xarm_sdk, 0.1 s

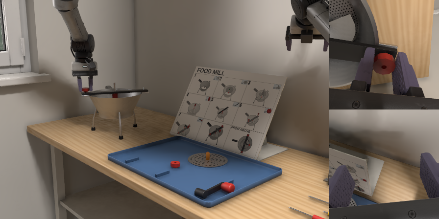R 385 -132 377, 72 -1 -70, -1 -100 0, 94. L 372 677 192, -1 0 -100, -63 78 0, 28. Base. Camera -881 -168 447, 90 37 -23, 37 -93 0
right.set_servo_cartesian([385.0, -131.7, 376.7, 179.8, -45.9, -0.3])
right.set_gripper_position(850)
left.set_servo_cartesian([372.4, 676.7, 191.6, 179.9, -0.5, -141.1])
left.set_gripper_position(256)
base.move(0.0, 0.0, 0.0)

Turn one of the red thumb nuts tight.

right.set_servo_cartesian([385.1, -131.9, 376.7, 179.8, -45.9, -0.3])
left.set_servo_cartesian([373.4, 677.0, 190.9, 179.8, -0.4, -141.2])
left.set_gripper_position(383)
